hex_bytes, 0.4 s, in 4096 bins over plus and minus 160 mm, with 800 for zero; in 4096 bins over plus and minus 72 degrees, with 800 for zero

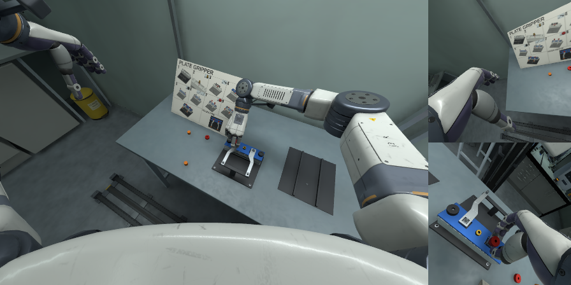R 104 526 382, -2 100 0, -35 0 -94, 32, tips 15 23 124, 24 70 126, 7 70 125, -10 40 66, -21 39 59. L -331 216 354, 0 100 0, -1 0 -100, 96, tips 15 12 123, 21 -106 124, 4 -106 125, -13 -107 122, -28 -104 102. Camera 628, 0 82 58, 100 0 0

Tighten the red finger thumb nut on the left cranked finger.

7FE80584C8027FD7EFA97800800800800800800800800800800800800800800800800800800800800800000800800800800800800800800800800800800800800800
